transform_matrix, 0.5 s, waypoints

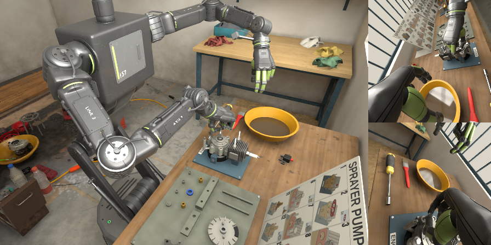R 437 71 915, 4 8 -100, 58 81 9, 0, tips 17 35 106, 19 55 108, 6 45 62, -10 43 56, -22 42 51. L 493 278 1029, 0 -1 -100, -49 87 -1, 77, tips 15 -1 124, 24 -92 125, 6 -93 125, -10 -41 66, -21 -39 60. Base. Camera 662 -599 1476, -40 69 -60, 87 49 -2
right matrix: -0.813 0.580 0.044 0.437 0.582 0.810 0.077 0.071 0.009 0.088 -0.996 0.915; gripper: 0.000; thumb: 0.017 0.035 0.106; index: 0.019 0.055 0.108; middle: 0.006 0.045 0.062; ring: -0.010 0.043 0.056; little: -0.022 0.042 0.051
left matrix: -0.872 -0.490 0.004 0.493 -0.490 0.872 -0.011 0.278 0.002 -0.012 -1.000 1.029; gripper: 0.077; thumb: 0.015 -0.001 0.124; index: 0.024 -0.092 0.125; middle: 0.006 -0.093 0.125; ring: -0.010 -0.041 0.066; little: -0.021 -0.039 0.060
base: 0.000 0.000 0.000

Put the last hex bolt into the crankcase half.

right matrix: -0.814 0.580 0.044 0.438 0.581 0.810 0.077 0.072 0.009 0.088 -0.996 0.912; thumb: 0.018 0.039 0.104; index: 0.019 0.051 0.106; ring: -0.010 0.043 0.055; little: -0.021 0.042 0.051
left matrix: -0.871 -0.490 0.004 0.493 -0.490 0.871 -0.011 0.278 0.002 -0.011 -1.000 1.029; thumb: 0.015 -0.001 0.125; index: 0.024 -0.093 0.126; middle: 0.006 -0.093 0.126; ring: -0.010 -0.041 0.065; little: -0.021 -0.039 0.059
